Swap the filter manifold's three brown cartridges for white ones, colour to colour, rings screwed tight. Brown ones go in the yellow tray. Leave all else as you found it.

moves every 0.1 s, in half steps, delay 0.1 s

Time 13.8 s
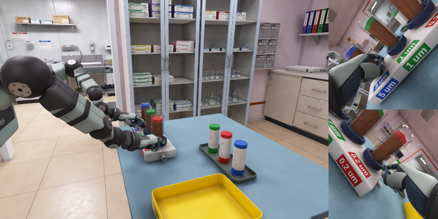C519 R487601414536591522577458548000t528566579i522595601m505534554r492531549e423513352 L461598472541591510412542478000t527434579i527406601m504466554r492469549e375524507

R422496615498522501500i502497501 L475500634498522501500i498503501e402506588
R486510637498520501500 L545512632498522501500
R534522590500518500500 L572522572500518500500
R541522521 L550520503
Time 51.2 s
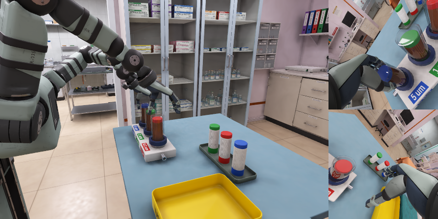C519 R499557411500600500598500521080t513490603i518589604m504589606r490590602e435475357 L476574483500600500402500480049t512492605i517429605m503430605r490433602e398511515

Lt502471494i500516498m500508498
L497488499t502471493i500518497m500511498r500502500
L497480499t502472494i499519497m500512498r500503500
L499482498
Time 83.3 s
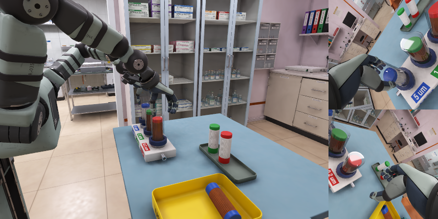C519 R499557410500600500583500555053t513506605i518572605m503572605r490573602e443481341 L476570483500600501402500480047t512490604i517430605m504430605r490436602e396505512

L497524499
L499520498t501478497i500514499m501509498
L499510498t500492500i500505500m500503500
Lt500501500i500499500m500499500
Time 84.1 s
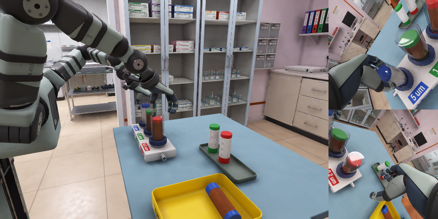C519 R499557410500600500583500555053t513506605i518572605m503572605r490573602e443481341 L476574483500600500402500480052t512493604i518428605m504428605r490434602e397507513

Lt501507500i500494500m500493500r500492500
Li500495500m500495500r500491500
Lt500503500i500498500m500498500r500493500
Lt500499500i500501500m500501500
Li500502500m500502500
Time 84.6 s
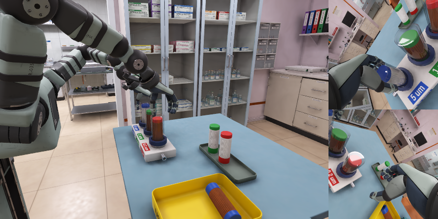C519 R499557410500600500583500555053t513506605i518572605m503572605r490573602e443481341 L476574483500600500402500480062t513498604i518423605m504423605r490425602e397507513

hold
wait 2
L499474498t500503500i500496500m500496500r500496500
L499448498t500504500i500495500m500495500r500495500
L500434496502502499500i500496500
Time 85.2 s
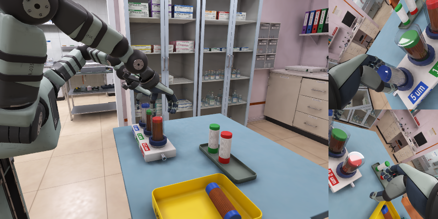C519 R499557410500600500583500555053t513506605i518572605m503572605r490573602e443481341 L476571483500600500402500480063t513499604i518423605m504423605r490423602e396505512

L501434488500504500500
L511448464500510500500
L521466437500514500500
L529484416500518500500e546490462
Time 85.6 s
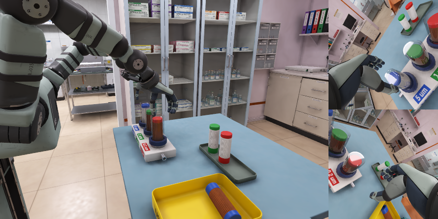C519 R498557410500600500583500555053t513506605i518572605m503572605r490573602e443481341 L478559478500600501401500485068t513501604i518420605m503420605r490420602e397499506

L530496408500520500500
L525504422500518500500
L518504440499512498500
L509502467
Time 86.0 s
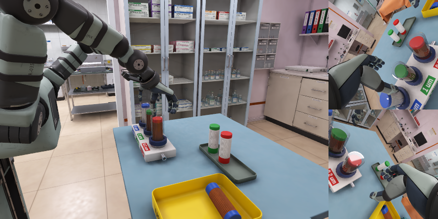C519 R499557409500600500583500555053t513506605i518572605m503572605r490573602e443481341 L484558460500600501400500498069t513501604i518420605m503420605r490420602e406498499

hold
hold
hold
hold
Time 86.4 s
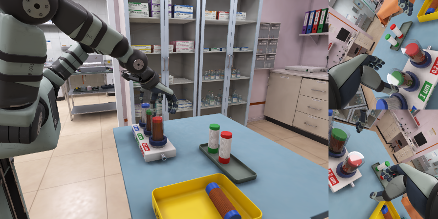C519 R499557410500600500583500555053t513506605i518572605m503572605r490573602e443481341 L485559458500600500400500499069t513501604i518420605m503420605r490420602e407498498

hold
hold
L496498502
hold
hold
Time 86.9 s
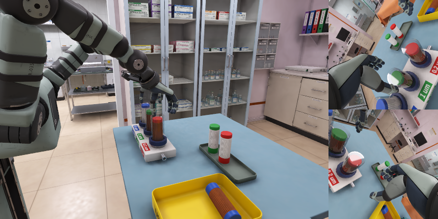C519 R499557410500600500583500555053t513506605i518572605m503572605r490573602e443481341 L484559458500600500400500499069t513501604i518420605m503420605r490420602e407498498

L498500501
L498502501
L496518500
L494536501t500498500i500501500m500502500r500502500
L494546501t500495500i500505500m500505500r500505500
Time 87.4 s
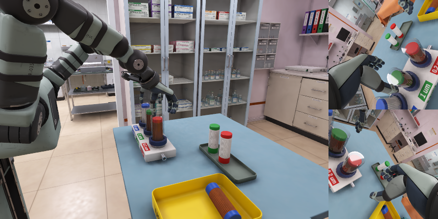C519 R499557410500600500583500555053t513506605i518572605m503572605r490573602e443481341 L484561458500600500400500499068t513501604i518420605m503420605r490420602e407499499

L496548500m500505500
L497548499t500499500i500499500m500501500
L497542499t500491500i500504500m500502500
L497524499t500499500i500501500m500501500
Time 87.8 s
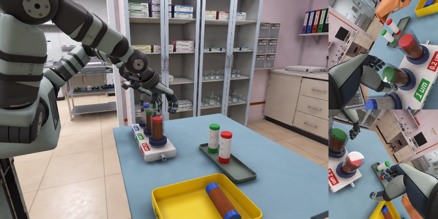C519 R499557410500600500583500555053t513506605i518572605m503572605r490573602e443481341 L484572458500600500400500499061t513497604i518423606m504424605r490424602e410503500

Lt500494500i500503500m500502500
Lt499503500
R497498499 Lt500499500i500501500m500502500r500502500
Lt500496500i500504500m500505500r500505500
Lt500496500i500504500m500505500r500505500
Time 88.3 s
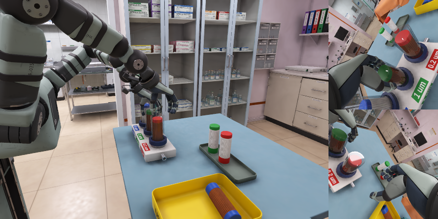C519 R498557410500600500583500555053t513506605i518572605m503572605r490573602e443481341 L484574458500600500400500499055t513494605i518426605m504427605r490426602e410504500

Lt500496500i500504500m500505500r500505500
Lt500495500i500502500m500501500r500505500
Lt501484498i500508499m500504499
Lt501473495i500514499m500507499
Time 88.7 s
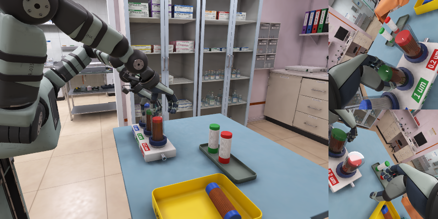C519 R499557410500600500583500555053t513506605i518572605m503572605r490573602e443481341 L484574458500600500400500499050t513492605i518429605m504429605r490432602e410504500

Lt502471494i500515499m500508499
Lt502471493i499518498m500511498
L498488501m500512498r500502500
L498480501
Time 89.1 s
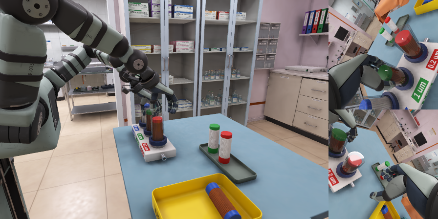C519 R499557410500600500583500555053t513506605i518572605m503572605r490573602e443481341 L484574458500600500400500499048t513489604i518429606m503429605r490433602e410503500

L497482499r500502500
hold
Lt501472493r500504499
hold
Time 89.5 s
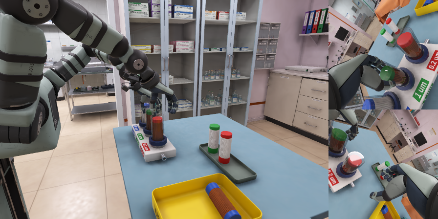C519 R499557410500600500583500555053t513506605i518572605m503572605r490573602e443481341 L484571458500600500400500499047t513489604i518429606m503429605r490435602e409502500

L498494501
L498470501e496496500
L500442500
L500418500
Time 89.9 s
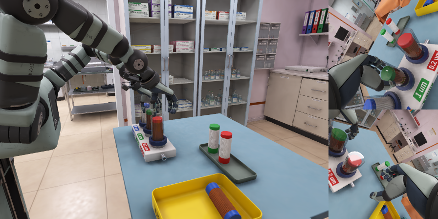C519 R499557410500600500583501555053t513506605i518572605m503572605r490573602e443481341 L484567458500600500400500499047t513489605i518429606m503429605r489436602e408501500

L497404499
L497398499
R495500504 L499406503
R490502529500496500500 L509426518
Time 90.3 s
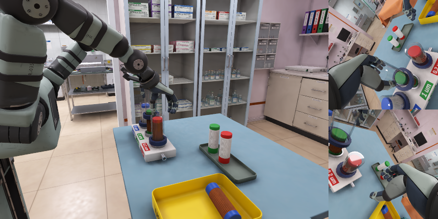C519 R498557410500600500583500555053t513506605i518572605m503572605r490573602e443481341 L484548458500600500400500499047t513489605i518429606m503429605r489436602e403493495

R482506560500492500500 L518446538
R473508588499486498500 L531468565
R467510604499480498500 L540484585
R464512610500476500500 L545494594e522522509
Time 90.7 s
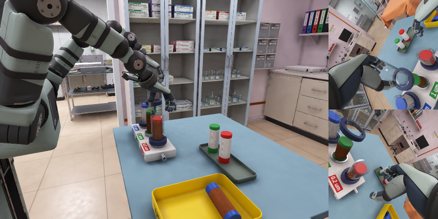C519 R495559423500600499579500561053t513506605i518572605m503572605r490573602e445480354 L489538468500600500400500499047t513489605i518429606m503429605r489436602e403492495

R464512610503474501500 L544498592
R465510608502476499500 L545502589
R467510602502478499500 L542500584
R471508587500484500500 L534500572502500499500t500472493r500502500
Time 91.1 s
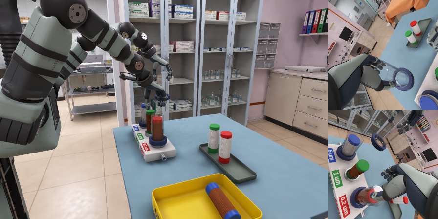C519 R488561447500600500567500574053t513506605i518572605m503572605r490573602e447482371 L499538488500600499400500500047t513489605i518429606m503429605r489436602e408497495

R478506566500490500500 L526500554
R485502534502494499500 L513498527
R493500508
hold
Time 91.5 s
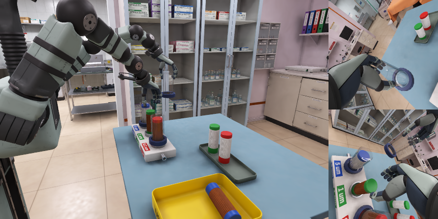C519 R484563459500600500562500579053t513506605i518572605m503572605r490573602e447484378 L504539498500600500400500500047t513489604i518429606m503429605r489436602e412499493

hold
hold
hold
hold
